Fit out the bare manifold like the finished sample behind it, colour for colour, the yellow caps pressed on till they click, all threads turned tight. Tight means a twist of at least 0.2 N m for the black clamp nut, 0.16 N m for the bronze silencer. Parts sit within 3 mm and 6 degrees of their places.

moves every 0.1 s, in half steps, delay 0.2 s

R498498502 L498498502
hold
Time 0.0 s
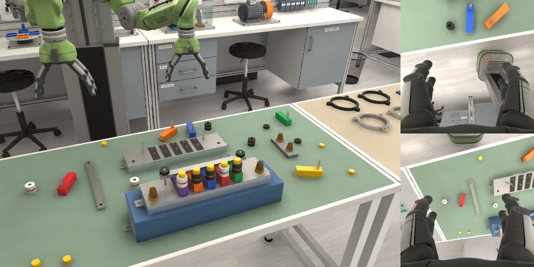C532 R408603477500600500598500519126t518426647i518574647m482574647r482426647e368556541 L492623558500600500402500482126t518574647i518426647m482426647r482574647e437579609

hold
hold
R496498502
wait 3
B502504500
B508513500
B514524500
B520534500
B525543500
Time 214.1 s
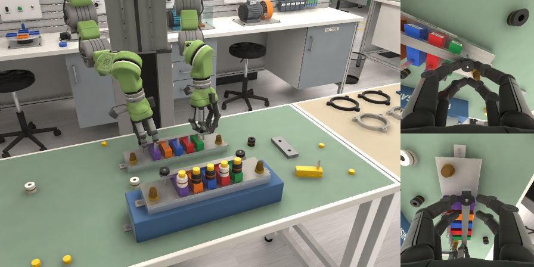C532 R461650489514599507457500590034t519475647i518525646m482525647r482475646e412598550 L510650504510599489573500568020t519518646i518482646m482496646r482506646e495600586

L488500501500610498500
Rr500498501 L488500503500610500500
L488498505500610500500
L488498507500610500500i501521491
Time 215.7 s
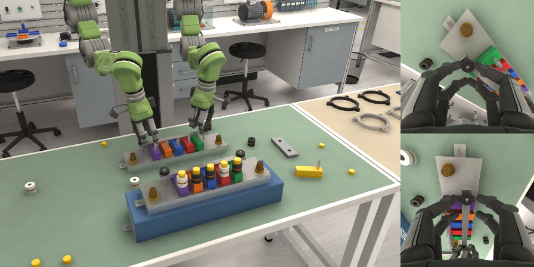C532 R461650489514599507457500590034t519475647i518525646m482525647r482475647e412598550 L504650508487599506457500410020t518519646i518483646m482496646r482507646e497603579

Lt500490496i501515494m500515492r500485493
Rr500499499 Lt500497499i500505498m500505498r500495498
L498498502t500501500i500499500m500499500r500501500
Rr500499500 Lt500502500i500499500m500499500r500502500
Lt500502500i500498500m500498500r500502500
Lt500502500i500498500m500498500r500502500
Lt500505500i500495500m500493500r500507500
Lt500507500i500492500m500485500r500515500
Lt500505500i500495500m500483500r500514500
Lt500501500i500498500
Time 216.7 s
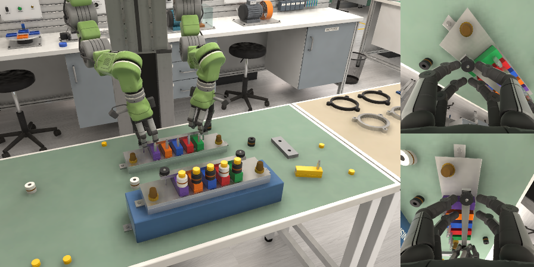C532 R461650489514599507457500590034t519475647i518525646m482525647r482475646e412598550 L504650509487599506458500409028t519523646i518479646m482492647r482510647e497603579

Rr500500501 L498498502500496500500t500498500r500505500
L498496498500480500500
L498492496500460500500
L498484494500436500500
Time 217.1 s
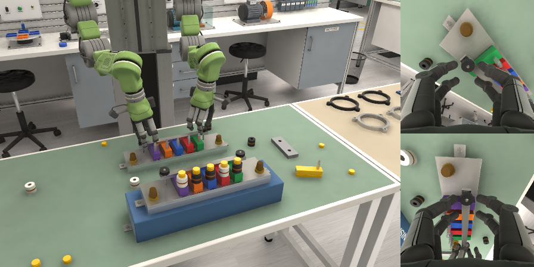C532 R461650489514599507457500590034t519475647i518525646m482525647r482475646e412598550 L504650509487599506458500409037t519527646i518474647m482477647r482523647e497603579

L497478490500416500500
Rr500500499 L499480490500404500500
L503486490500396500500
L505492490498392500500
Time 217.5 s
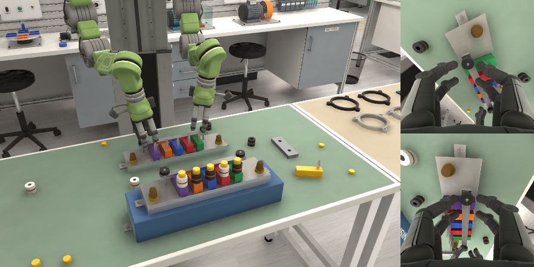C532 R461650489514599507457500590034t519475647i518525646m482525647r482475647e412598550 L503647507485599501494500400035t519526646i518475647m482475647r482525647e496601580

L507496489498392500500
L509504491500392500500
L512508495500392500500
L512502499500390500500
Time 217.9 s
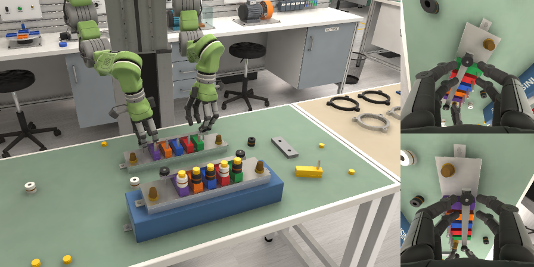C532 R461650489514599507457500590034t519475647i518525646m482525647r482476646e412598549 L504645504489599490567500425035t519526646i518475647m482475647r482525647e496600584

L512490499498390500500e498494504
L512492503500390500500e498494500
Rr500499501 L513498507500392500500
L511506509500392500500
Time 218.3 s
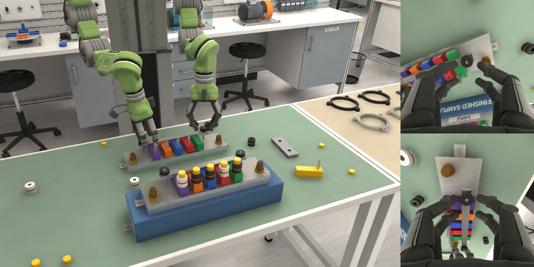C532 R461650489514599507457500590034t519475647i518525646m482525647r482476646e412598549 L508645503501599485600500509035t519526646i518475647m482475647r482525647e495598586

L509512511500392500500
L507516514500390500500
L505516514498390500500
L501510514498392500500
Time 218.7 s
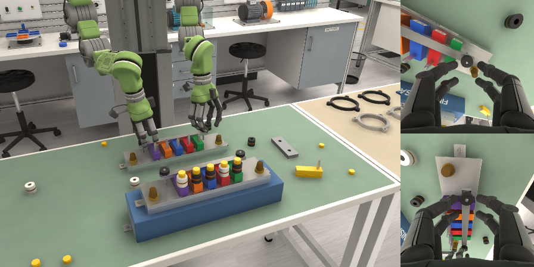C532 R461650489514599507457500590034t519475647i518525646m482525647r482475647e412598550 L510646504511599490569500572035t519526646i518475647m482475647r482525647e495596585

L499502516500392500500
Rr500500499 L495498514500390500500
L493498515500390500500
L491500513500392500500e503484484
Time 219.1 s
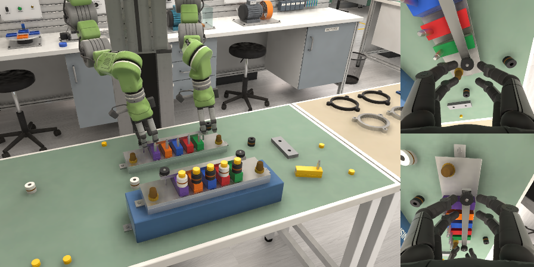C532 R461650489514599507457500590034t519475647i518525646m482525647r482475647e412598550 L512649507515599502484500599035t519526646i518475647m482475647r482525647e495592583

L489500511500394500500
L491498509500410500500
L492498507500428500500
Rr500499501 L492502505498444500500e502500496
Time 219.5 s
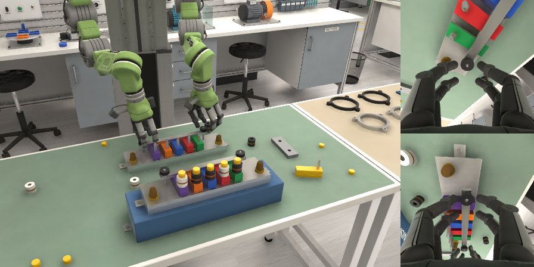C532 R461650489514599507457500590034t519475647i518525646m482525647r482475646e412598550 L510649510508599513417500556035t519526646i518475647m482475647r482525647e495587579

L492504503498460500500e500508500
L496502502500478500500e500504498
hold
hold
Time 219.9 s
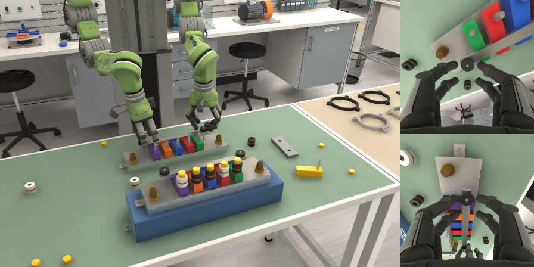C532 R461650489514599507457500590034t519475647i518525646m482525647r482475647e412598550 L508650511502599514401500515035t519526646i518475647m482475647r482525647e496586578

hold
Rt500506500i500496500m500495500r500505500 Lt500496500i500505500m500505500r500495500
hold
Rt500506500i500496500m500495500r500506500 Lt500496500i500505500m500505500r500495500
Rt500506500i500496500m500495500r500506500 Lt500496500i500505500m500505500r500495500
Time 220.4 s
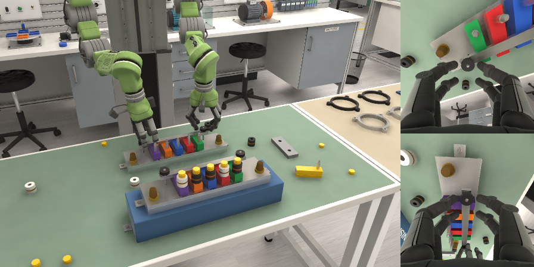C532 R461650489514599507457500590032t519476647i518524646m482524647r482475647e412598549 L508650511502599515401500512034t519525646i518475647m482476647r482524647e496586578

Rt500501500i500496501m500495500r500506500 Lt500496500i500505500m500505500r500495500
Ri500496500m500495500r500506500 Lt500496500i500505500m500505500r500495500
Ri500501500m500495500r500506500 Lt500501500i500501500m500506500r500495500
Ri500501500m500495500r500506500 Li500500499m500506500r500495500
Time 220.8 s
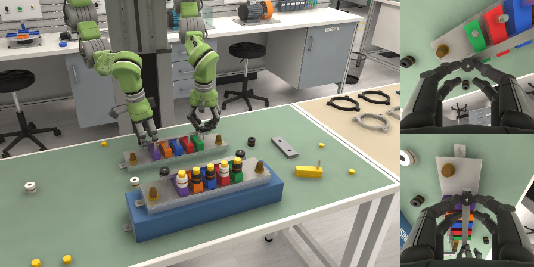C532 R461650488514599507457500590022t519481648i518520647m482518647r482483647e412598549 L508650511502599515401500512023t519520647i518481647m482482647r482518647e496586578

Rm500495500r500506500 Lm500506500r500495500
Rm500494500r500506500 Lm500506500r500495500
Rm500494500r500506500 Lm500506500r500495500
Rm500494500 Li500499500m500506500r500495500
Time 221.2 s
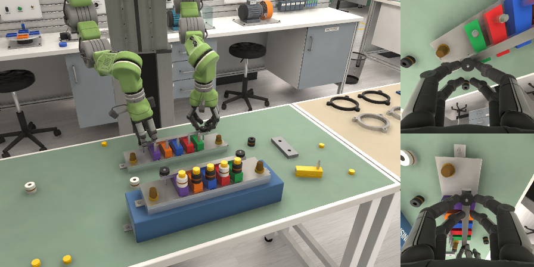C532 R461650489514599507457500590024t519480647i518520647m482512647r482489647e412598549 L508650511502599515401500512024t519521647i518481646m482488647r482512647e496586578

Rt500510496i500487495m500488494r500512494 Lr500495500
Rt500528486i500462479m500466476r500535475 Lt500490497i500513496m500513493r500487494
Rt499542472i500447458m500452452r500549451 Lt500472487i500538480m500536474r500464475
Rt499545467i500445450m500450445r500551443 Lt500459473i500553457m500550449r500451450
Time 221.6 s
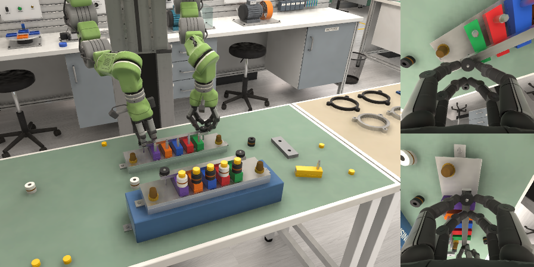C532 R461650489514599507457500590022t519481647i518519647m482507647r482494647e412598549 L508650511502599515401500512025t519521646i518480646m482494647r482508647e496586578

R500498500500508500500i500446452m500451447r500550445 L500498502500508498500t500457469i500555451m500551443r500449444
R500498500500522500500t501543468m500451448 L502498500500522498500
R502496498498544500500t501542469 L504498500500544500500m500550445r500450447
R502496494498570500500 L508498497500566500500
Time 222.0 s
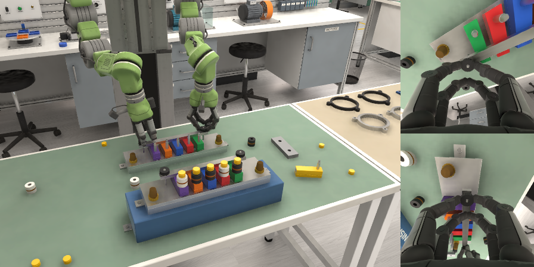C532 R461650488514599507459500591017t517484645i518517645m482504644r482496645e412598549 L508650511502599515401500514017t519517645i518484645m482496645r482505645e496586578

R499496492500586500500 L510498495498582500500t499459471
R497496490500594500500 L510496493498590500500
R495496490500598500500 L507496491500594500500
R493496490500598500500 L505498492500596500500
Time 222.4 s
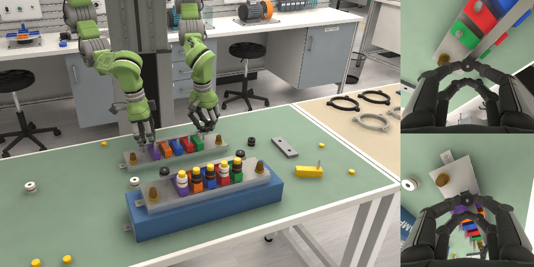C532 R461650486515599499505500600017t519484645i518517645m482504644r482496645e411598552 L510650510509599512418500557017t519517645i518484645m482496645r482505645e495589579

R491496493500598500500 L503498490500596500500
R489496493498598500500 L501496490500596500500
R490498495498598500500 L499496490500596500500
R488498497500598500500 L497498490500594500500
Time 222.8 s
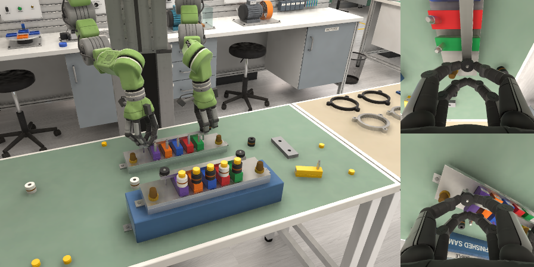C532 R460650484511599490570499571017t518484645i518517645m482504644r482496645e410597554 L511650508515599504475500597017t518517645i518483645m482496645r482505645e495593582

R488498499500598500500 L495498490500596500500
R486498501500596502500 L493496492500596500500
R486498503500596500500 L492498495502596500500
R486498505500598500500 L490498495502596500500
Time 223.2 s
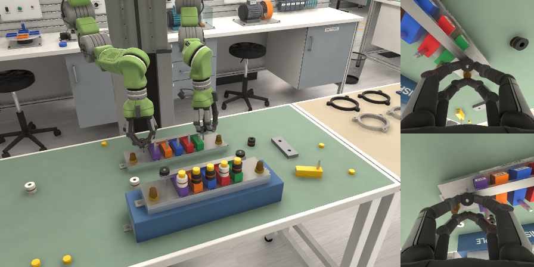C532 R457650483501599485600499505017t518484645i518517645m482504644r482496645e411595554 L511650505513599493545500589017t518517645i518483645m482496645r482505645e495597585

R488498507500598502500 L488498497500596500500
R489496509500596502500 L488498499500594498500
R491496511500588500500 L488498501502594498500
R493496511500576500500 L488498505502596500500
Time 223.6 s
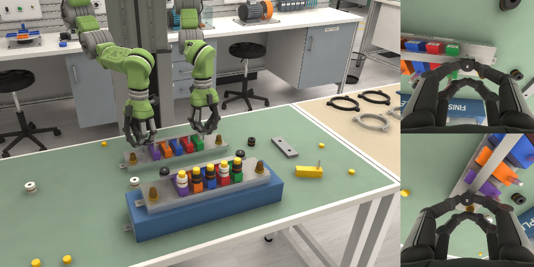C532 R454650483491599489578500437017t518484645i518517645m482504644r482496645e413591552 L509650503505599486593501537017t518517645i518483645m482496645r482505645e495599587

R495496508500560500500 L488498507500588500500
R496496506500544500500 L492496507500572498500
R498496504500526500500 L494496506500556498500
Re500504498 L496496506500542498500e501516490
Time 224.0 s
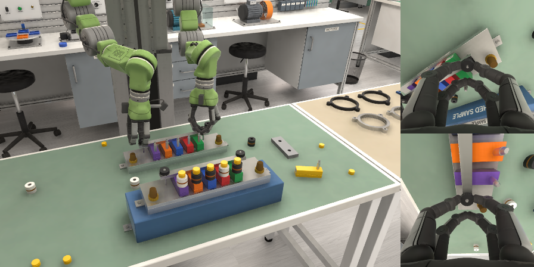C532 R453650485486599495536500407017t518484645i518517645m482504644r482496645e415587550 L506650502496599485597501477017t518516645i518483645m482496645r482505645e495601587

R498496502 L498496504502526498500
hold
L500496504500502500500t501460472i499555450
hold
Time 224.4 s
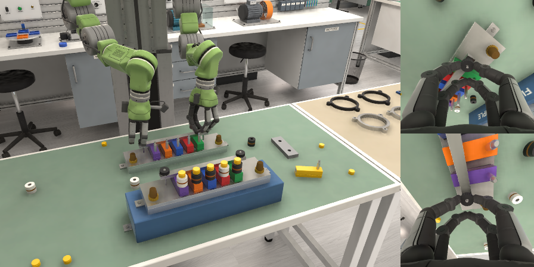C532 R453650486485599497521500402017t518484645i518517645m482504644r482496645e415586549 L505650503491599487581500442017t518516645i518483645m482496645r482505645e495603585

hold
R498496504500512500500 L500496504500510498500
R498496504500524500500 L498496506500524498500
R498496506500536498500 L498496506502536498500
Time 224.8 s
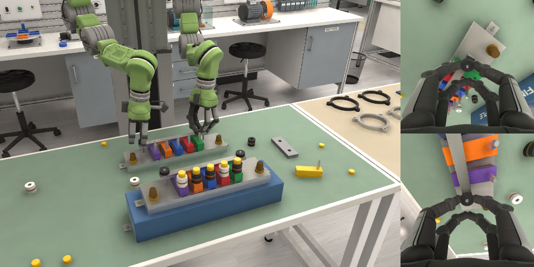C532 R453650486485599497521500402017t518484645i518517645m482504644r482496645e415586549 L505650503490599488580500440017t519516645i518483645m482496645r482505645e495603585

R499496508500544498500 L499498508502542498500
R498496506500536500500 L499496508500534500500
R498496504500522500500 L500496506500522500500
R498496504500512500500 L502496504500512498500
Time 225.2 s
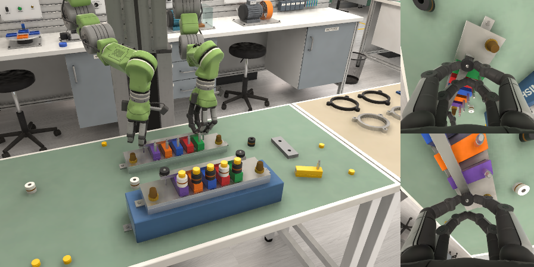C532 R453650487485599500500500400017t518484645i518517645m482504644r482496645e416585548 L504650504489599490566500425017t520516645i518483645m482496645r482505645e496603584

L502496504
hold
hold
R498496502498508500500i499446452 L502496504502510498500
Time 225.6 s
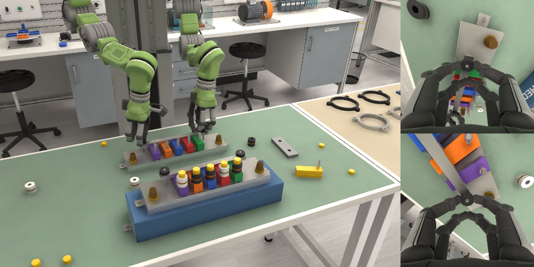C532 R453650487485599503486500401017t518484645i518517645m482504644r482496645e416584548 L503650504487599491554500416017t520516645i518483645m482496645r482505645e496603584

R498496504498516500500 L500496506502522498500
R498496504500524500500i499446452 L501496508500534500500
R498496506500530498500i499446452 L501496508500542500500
R498496506500524498500i499446452 L501496508500536498500
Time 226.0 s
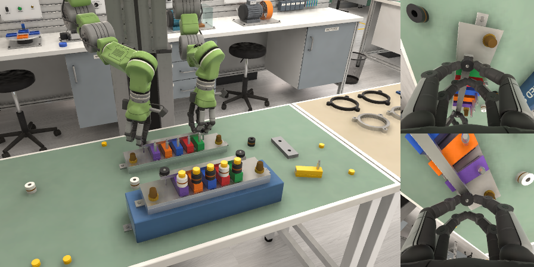C532 R453650487485599502482500402017t518484645i518517645m482504644r482496645e416583548 L503650504487599493549500413017t520516645i518483645m482496645r482505645e496603583

R498496504500516500500i499446452 L502496506500524498500
R498496502500510500500i499446452 L502496504
R498496502i499446452
Ri498446452
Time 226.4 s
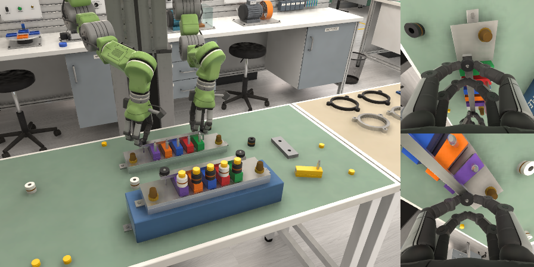C532 R453650488486599505465500406017t518483645i518516645m482504644r482496645e416582547 L503650505485599496525500403017t520516645i518483645m482496645r482505645e496603582

Ri498446452
R498496502500502500500i498446452 L502496504500502498500
R498496504500510500500i498446452 L502496504500512498500
R498496504500518500500i498446452 L502496506500522498500
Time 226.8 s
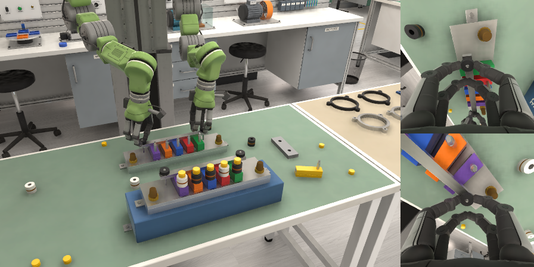C532 R453650488486599506462500407017t518483645i518516645m482504644r482496645e416582547 L503650506485599496523500403017t520516645i518483645m482496645r482505645e496603582

R498496504500520500500i498446452 L503496508500534498500
R498496504500518500500t501543469i498446452 L503496508500542498500
R498496504500512498500i498446452 L502496506500536498500
Ri498446452e500508498 L502496506500524498500t498460472i501555449
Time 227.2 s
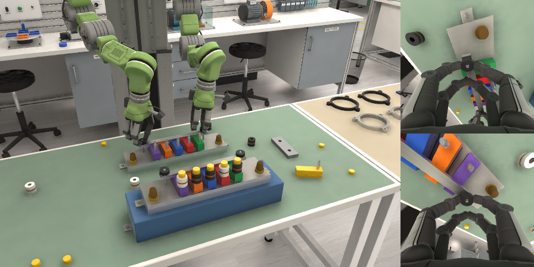C532 R453650489487599507453500412017t518483645i518516645m482504644r482496645e416581547 L503650506485599499507500400017t520517645i518484645m482496645r482505645e496604581

R498496502500502500500i498446452
Ri498446452
Ri498446452 L502496502i501555449
Ri498446452 Li501555449
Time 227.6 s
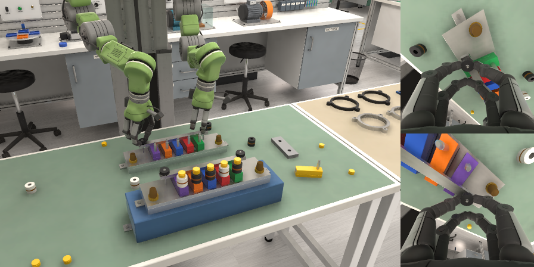C532 R453650489487599508449500414017t518483645i518516645m482504644r482496645e416581547 L503650507485599501488500401017t519517645i518484645m482496645r482505645e496604580

Ri498446452 L502496502500502500500i501555449
Ri498446452 L502496502500508500500i501555449
Ri498446452 L502496504500516498500
Ri498446452 L502496506500524498500
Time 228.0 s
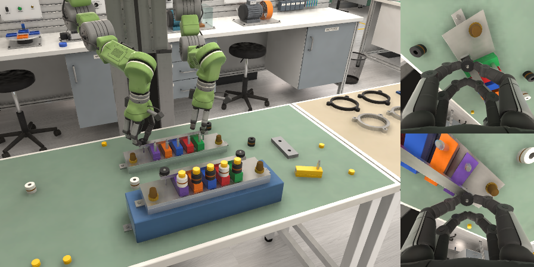C532 R453650489487599508449500414017t518483645i518516645m482504644r482496645e416581547 L503650507485599502488500401017t519517645i518484645m482496645r482505645e497604580

Ri497446452 L502496506500530498500
Ri497446452 L502496504500524498500
Ri497446452 L502496504500516498500
Ri497446452
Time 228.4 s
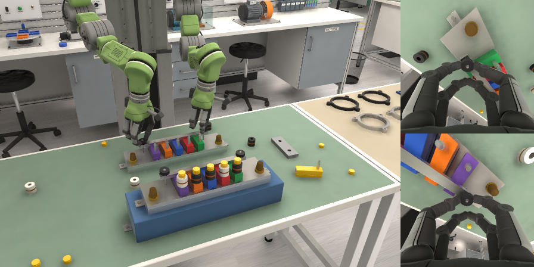C532 R453650489487599508449500414017t518483645i518516645m482504644r482496645e416581547 L503650508485599504471500404017t519517645i518483645m482496645r482505645e497604579

Ri497446452
Rt501543469i497446452
Ri497446452
Ri497446452 L502496502500502500500
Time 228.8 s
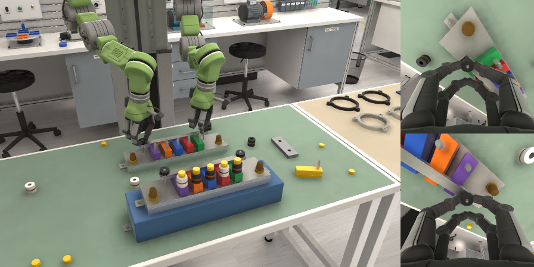C532 R453650489487599508449500414017t518483645i518516645m482504644r482496645e416581547 L503650508486599505465500406017t519517645i518484645m482496645r482505645e497604579

Ri497446452 L502496502500508500500
Ri497446452 L502496504500516498500
Ri497446452 L502496504500524498500
Ri497446452 L504496504500528500500
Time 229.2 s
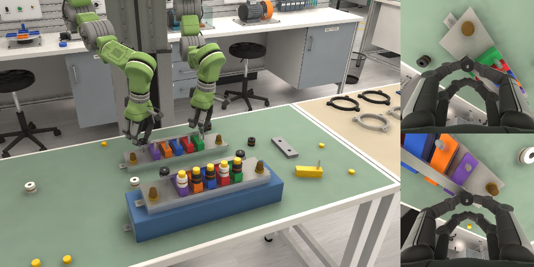C532 R453650489487599508449500414017t518483645i518516645m482504644r482496645e416581547 L503650508486599506463500407017t519517645i518484645m482496645r482505645e497603579

Ri497446452 L504496504500524498500
Ri497446452 L506496502498518498500
Ri497446452 L506496502
Ri497446452
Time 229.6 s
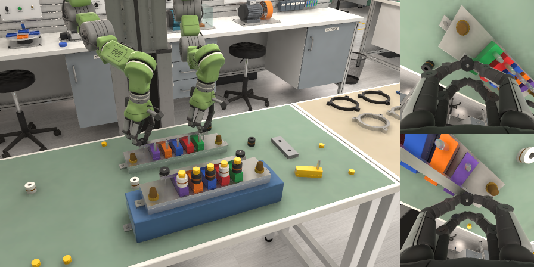C532 R453650489487599508449500414017t518483645i518516645m482504644r482496645e416581546 L503650509487599509447500415017t519517645i518483645m482496645r482505645e497603578

Ri497446452 Li501555448
Ri497446452 Lt498460473i501555449
Rt501535479i498454468m500458464r500543462 Lt498468482i501547465m500543462r500457463
Rt500513495i498481493m500483491r500518491 Lt500488496i501519492m500518491r500482491
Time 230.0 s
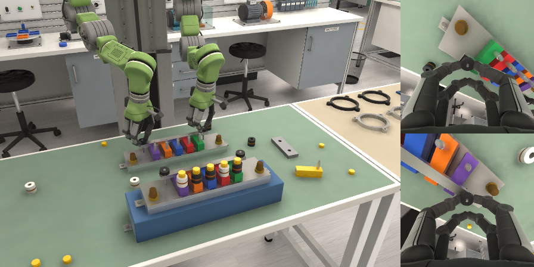C532 R453650489487599508449500414017t518483645i518516645m482504644r482496645e416581546 L503650509487599509445500417017t520517645i518483645m482496645r482505645e497603578

Rt500499500i500500501m500500501r500500501 Lt500501500i500500501m500500501r500500501
Rt500499500i500501500m500501500r500499500 Li500499500m500499500r500501500
Rt500499499i500501499m500501499r500499499 Lt500501499i500498500m500499499r500501499
Rt500499499i500501499m500501499r500499499 Lt500501499i500498499m500499498r500501498
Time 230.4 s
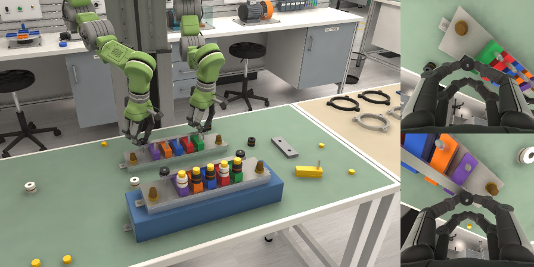C532 R453650489487599508449500414020t518482646i518517646m482506645r482495646e416581546 L504650509487599509444500417020t520518646i518483646m482495646r482506646e497603578

Rt500495500i500505500m500506500r500494500 Lt500505500i500495500m500494500r500506500
Rt500491501i500509501m500515501r500485501 Lt499510501i500492500m500485501r500515501
Rm500515501r500483501 Lt499508501i500494500m500483501r500515501
Rt500497501i500504501m500512501 Lt499504501i500498501r500512501
